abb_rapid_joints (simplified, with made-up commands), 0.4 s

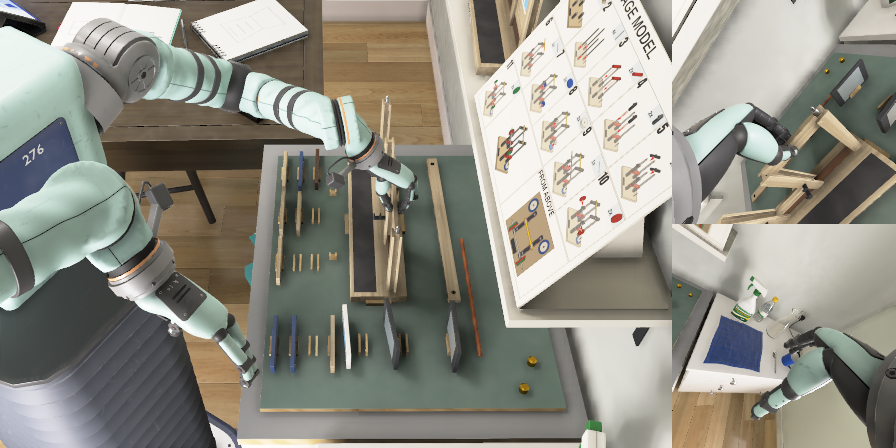R joints 120 55 -88 117 -124 91 -117, 431 -54 453, 0 0 -100, 100 0 0, 81, tips 13 -10 103, 18 89 104, 3 90 105. L joints -2 49 7 120 58 -100 73, 397 442 192, 1 2 -100, -89 -45 -1, 3, tips 13 -33 104, 17 -48 105, 4 -47 105. Torso joints 339. Base. Camera 746 -316 1106, -34 56 -76, 85 53 0
T_ROB_R: MoveAbsJ [120.4,54.6,-88.3,117.2,-124.2,91.4,-116.7], v10, fine, tool0;
T_ROB_R: g_MoveTo 80.6;
T_ROB_R: Set_thumb [12.6,-10.3,103.3];
T_ROB_R: Set_index [17.8,89.0,104.3];
T_ROB_R: Set_middle [3.4,89.6,105.3];
T_ROB_L: MoveAbsJ [-1.6,49.2,7.4,120.2,58.3,-100.3,72.9], v10, fine, tool0;
T_ROB_L: g_MoveTo 2.6;
T_ROB_L: Set_thumb [13.1,-32.5,104.4];
T_ROB_L: Set_index [17.0,-48.0,105.3];
T_ROB_L: Set_middle [3.6,-47.4,105.0];
Set_torso [339.3];
Set_base [0.0,0.0,0.0];

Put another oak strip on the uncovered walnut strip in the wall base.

T_ROB_L: MoveAbsJ [-3.7,46.1,4.2,116.4,50.2,-91.9,68.9], v150, fine, tool0;
T_ROB_L: g_MoveTo 0.0;
T_ROB_L: Set_thumb [14.0,-46.0,99.2];
T_ROB_L: Set_index [17.1,-39.6,102.1];
T_ROB_L: Set_middle [3.9,-42.3,102.5];
Set_base [0.1,-0.1,0.0];
